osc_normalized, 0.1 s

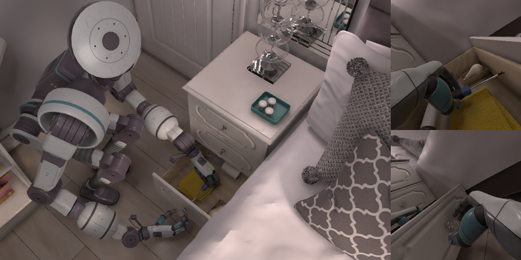R 488 -175 178, 38 88 -30, 92 -33 21, 46, tips 22 24 153, 34 91 155, 9 91 154. L 591 25 192, 23 -12 -97, -88 41 -26, 25, tips 21 -34 153, 33 -78 155, 9 -80 154. Base. Camera 793 -895 2018, -15 55 -82, 97 23 -3

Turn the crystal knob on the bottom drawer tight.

[-0.002, 0.003, -0.004, 0.064, -0.087, -0.015, 0.22, 0.000, 0.000, 0.000, 0.000, 0.000, 0.000, 0.000, 0.000, 0.000, -0.003, -0.003, 0.000, 0.000, 0.000, 0.000, 0.83, 0.000, 0.000, 0.000, 0.000, 0.000, 0.000, 0.000, 0.000, 0.000, 0.000, 0.000, 0.000]
